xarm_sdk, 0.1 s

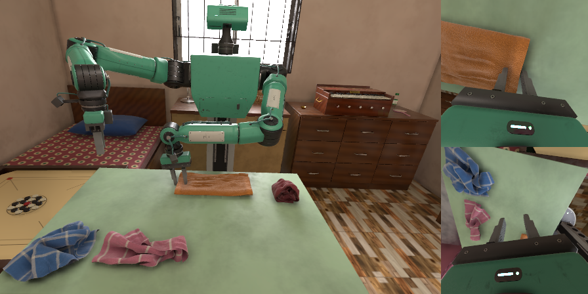R 625 -390 1006, 1 0 -100, -94 -35 -1, 40. L 473 -171 796, 1 15 -99, -1 -99 -15, 30. Base. Camera 1306 -35 1320, -92 2 -40, 0 100 4
right.set_servo_cartesian([624.9, -389.9, 1005.8, -179.3, -0.2, -69.5])
right.set_gripper_position(311)
left.set_servo_cartesian([472.7, -171.1, 795.8, -171.2, -0.7, -0.4])
left.set_gripper_position(231)
base.move(0.0, 0.0, 0.0)

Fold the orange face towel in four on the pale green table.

right.set_servo_cartesian([625.2, -390.2, 1005.2, -179.4, -0.1, -69.5])
right.set_gripper_position(315)
left.set_servo_cartesian([472.6, -167.5, 792.8, -169.1, -0.6, -0.4])
left.set_gripper_position(184)
base.move(0.0, -0.1, 0.0)
